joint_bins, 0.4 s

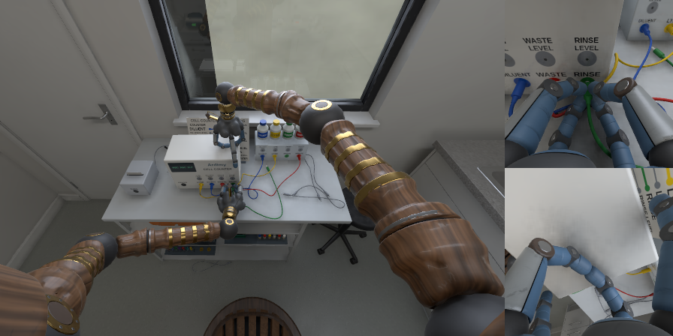R joints -4 84 -103 45 97 -77 122, 813 110 1054, -2 3 -100, 27 -96 -3, 0, tips 0 -9 155, 115 0 177, -1 6 154, -115 0 177. L joints 51 45 -127 98 -37 -67 -123, 696 100 876, 93 1 -37, 27 -71 66, 6, tips 0 12 177, 14 -4 178, -2 -14 178, -13 0 178. Torso joints 504. Base. Head 0 50. Camera 108 2 1744, 64 0 -77, 0 -100 0

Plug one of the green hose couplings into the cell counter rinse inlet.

127 128 128 127 128 128 127 0 128 128 128 128 128 128 128 128 128 128 128 128 125 129 131 125 130 131 128 0 128 128 128 128 128 128 128 128 128 128 128 128 128 128 128 128 128 128
